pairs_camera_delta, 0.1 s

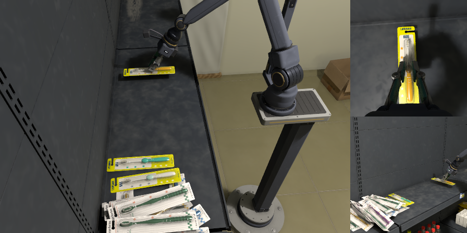R -96 -209 1172, -54 60 59, -6 -73 68, 16. Camera 769, 0 -68 -73

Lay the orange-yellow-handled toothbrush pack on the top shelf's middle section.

position x=-2 y=+3 z=+26 rotation rx=+0.3 ry=-0.9 rz=-0.3 grip=-8
